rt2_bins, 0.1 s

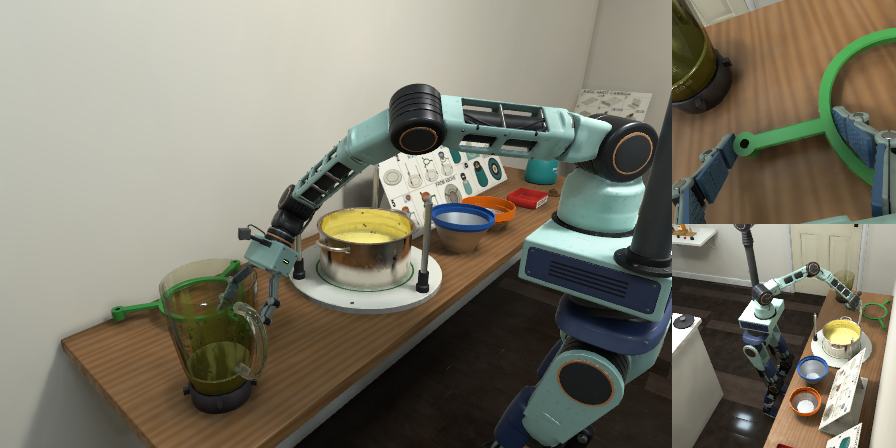R 551 466 16, -1 65 -76, 100 0 -2, 110. Base. Camera -151 932 564, 63 -69 -37, -74 -67 0

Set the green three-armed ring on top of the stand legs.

0 128 128 140 128 128 129 68 128 128 128
